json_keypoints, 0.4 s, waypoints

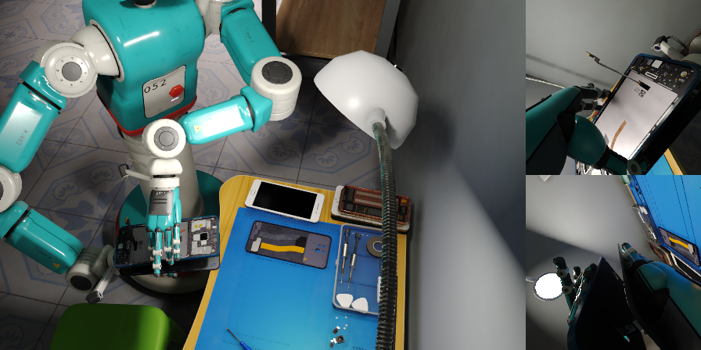R 369 -174 169, 29 37 88, 52 72 -47, 21, tips 37 69 49, 17 96 63, 3 102 66, -12 96 64, -27 81 56. L 363 -163 163, 15 -6 -99, -74 65 -15, 63, tips 10 9 76, 14 -75 80, 3 -102 67, -9 -71 79, -24 -80 57. Camera 756 -271 782, -50 39 -77, 62 79 0
{"right": {"points": [334.6, -218.9, 63.3, 358.3, -189.0, 178.8, 379.3, -160.0, 159.9], "thumb": [36.7, 68.7, 48.9], "index": [17.5, 95.9, 62.7], "middle": [2.6, 102.4, 66.3], "ring": [-11.8, 95.7, 64.0], "little": [-26.5, 81.5, 56.0]}, "left": {"points": [344.1, -155.9, 281.3, 331.6, -135.8, 156.5, 393.6, -190.1, 169.4], "thumb": [10.3, 8.6, 76.3], "index": [14.0, -74.7, 79.9], "middle": [2.7, -101.9, 66.9], "ring": [-9.3, -70.5, 79.5], "little": [-24.2, -80.5, 57.1]}}

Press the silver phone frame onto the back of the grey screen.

{"right": {"points": [334.6, -218.9, 63.4, 358.3, -189.0, 178.9, 379.3, -160.0, 160.0], "thumb": [37.0, 68.2, 49.4], "index": [17.6, 96.6, 62.3], "middle": [2.6, 102.1, 66.2], "ring": [-11.7, 95.8, 64.0], "little": [-26.5, 81.6, 56.3]}, "left": {"points": [346.4, -149.2, 261.3, 330.8, -135.8, 136.0, 392.4, -190.2, 150.3], "thumb": [9.4, 2.7, 77.5], "index": [14.1, -71.9, 81.5], "middle": [2.7, -101.9, 67.3], "ring": [-8.5, -63.3, 80.8], "little": [-24.2, -80.6, 57.0]}}
